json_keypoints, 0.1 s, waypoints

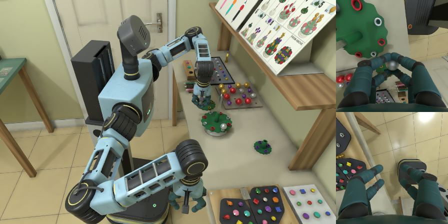R 336 -422 939, 0 0 -100, -100 -1 0, 36, tips 19 -26 131, 19 26 131, -19 26 131, -19 -26 131. L 350 124 900, 0 15 -99, -100 1 0, 0, tips 20 3 128, 19 -7 129, -19 -4 128, -19 6 129. Base. Camera 340 -765 1601, -13 74 -65, 99 17 0
{"right": {"points": [336.1, -421.6, 1059.4, 363.5, -421.8, 939.2, 307.7, -422.6, 939.5], "thumb": [18.6, -25.8, 130.9], "index": [18.6, 26.2, 131.0], "middle": [-18.6, 25.8, 130.9], "ring": [-18.6, -25.8, 130.8]}, "left": {"points": [350.0, 105.8, 1018.8, 340.0, 123.7, 900.1, 360.0, 123.5, 900.1], "thumb": [20.1, 3.5, 127.5], "index": [18.6, -6.5, 129.3], "middle": [-18.6, -4.0, 128.0], "ring": [-18.6, 6.4, 129.3]}, "base": [0.0, 0.0, 0.000]}

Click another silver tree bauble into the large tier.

{"right": {"points": [335.7, -421.6, 1059.0, 363.5, -421.3, 938.9, 307.5, -422.2, 939.0], "thumb": [18.6, -25.7, 130.9], "index": [18.6, 26.0, 131.0], "middle": [-18.6, 25.5, 131.1], "ring": [-18.6, -25.7, 130.9]}, "left": {"points": [347.6, 56.5, 1025.0, 358.6, 83.1, 908.1, 373.1, 69.3, 908.0], "thumb": [18.9, -18.0, 113.7], "index": [18.6, 29.5, 101.3], "middle": [-18.6, 27.7, 103.0], "ring": [-18.6, -29.0, 100.7]}, "base": [0.0, 0.1, 0.000]}
